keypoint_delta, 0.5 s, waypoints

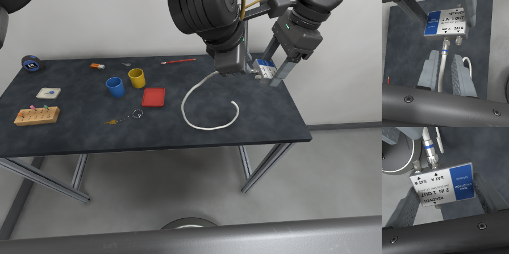R 201 299 381, -21 98 -2, -5 1 100, 74. L 127 260 356, 53 76 39, -6 49 -87, 20. Camera 1343, 0 82 57, 100 0 0

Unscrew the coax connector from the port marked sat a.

R500499500499501509500501490 L520531516502500500502500500
